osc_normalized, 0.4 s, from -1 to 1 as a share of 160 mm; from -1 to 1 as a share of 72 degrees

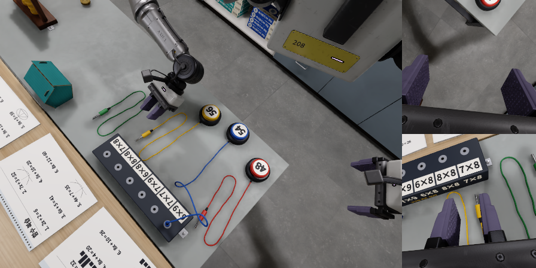R 428 -394 149, 70 -39 -60, -50 -86 -3, 28. L 454 170 291, -5 -31 -95, -99 -11 8, 94. Base. Camera 728 -180 775, -43 -6 -90, -40 91 13

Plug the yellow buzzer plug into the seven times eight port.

[-0.058, 0.013, -0.367, -0.032, -0.022, 0.024, 0.41, 0.000, 0.000, 0.000, 0.000, 0.000, 0.000, -1.00, 0.000, 0.000, 0.000]
